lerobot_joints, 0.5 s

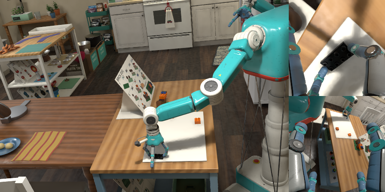R joints 56 45 -28 117 119 -73 74, 326 -53 418, -31 82 -48, 94 20 -27, 126, tips 0 -73 123, 72 0 123, 0 72 123, -72 0 123. L joints -17 60 29 48 -117 79 -16, 109 805 24, 0 -1 -100, 76 65 -1, 57, tips 0 35 124, 94 0 111, 0 -35 123, -95 0 110. Torso joints 527. Base. Camera -861 1405 912, 77 -46 -45, -57 -81 -14
{"right_j1.pos": 56.3, "right_j2.pos": 44.7, "right_j3.pos": -28.0, "right_j4.pos": 117.0, "right_j5.pos": 119.4, "right_j6.pos": -73.1, "right_j7.pos": 74.4, "right_grip.pos": 100, "right_thumb_x.pos": 0.0, "right_thumb_y.pos": -72.6, "right_thumb_z.pos": 123.2, "right_index_x.pos": 72.4, "right_index_y.pos": 0.0, "right_index_z.pos": 123.3, "right_middle_x.pos": 0.0, "right_middle_y.pos": 72.4, "right_middle_z.pos": 123.3, "right_ring_x.pos": -72.4, "right_ring_y.pos": 0.0, "right_ring_z.pos": 123.3, "left_j1.pos": -17.1, "left_j2.pos": 60.3, "left_j3.pos": 29.3, "left_j4.pos": 48.0, "left_j5.pos": -117.3, "left_j6.pos": 79.3, "left_j7.pos": -15.7, "left_grip.pos": 45, "left_thumb_x.pos": 0.0, "left_thumb_y.pos": 35.0, "left_thumb_z.pos": 123.6, "left_index_x.pos": 93.6, "left_index_y.pos": 0.0, "left_index_z.pos": 110.9, "left_middle_x.pos": 0.0, "left_middle_y.pos": -35.3, "left_middle_z.pos": 123.4, "left_ring_x.pos": -95.0, "left_ring_y.pos": 0.0, "left_ring_z.pos": 109.7, "t1.pos": 527.1, "forward.pos": 0.0, "left.pos": 0.0, "turn_left.pos": 0.0}

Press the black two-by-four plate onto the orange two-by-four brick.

{"right_j1.pos": 56.4, "right_j2.pos": 44.7, "right_j3.pos": -28.0, "right_j4.pos": 116.9, "right_j5.pos": 119.4, "right_j6.pos": -73.1, "right_j7.pos": 74.4, "right_grip.pos": 100, "right_thumb_x.pos": 0.0, "right_thumb_y.pos": -72.5, "right_thumb_z.pos": 123.2, "right_index_x.pos": 72.3, "right_index_y.pos": 0.0, "right_index_z.pos": 123.3, "right_middle_x.pos": 0.0, "right_middle_y.pos": 72.3, "right_middle_z.pos": 123.3, "right_ring_x.pos": -72.3, "right_ring_y.pos": 0.0, "right_ring_z.pos": 123.3, "left_j1.pos": -17.0, "left_j2.pos": 60.3, "left_j3.pos": 29.3, "left_j4.pos": 47.8, "left_j5.pos": -117.3, "left_j6.pos": 79.3, "left_j7.pos": -15.7, "left_grip.pos": 27, "left_thumb_x.pos": 0.0, "left_thumb_y.pos": 27.1, "left_thumb_z.pos": 121.8, "left_index_x.pos": 92.3, "left_index_y.pos": 0.0, "left_index_z.pos": 111.1, "left_middle_x.pos": 0.0, "left_middle_y.pos": -23.6, "left_middle_z.pos": 120.4, "left_ring_x.pos": -92.0, "left_ring_y.pos": 0.0, "left_ring_z.pos": 111.4, "t1.pos": 527.1, "forward.pos": -0.2, "left.pos": 0.2, "turn_left.pos": 0.0}
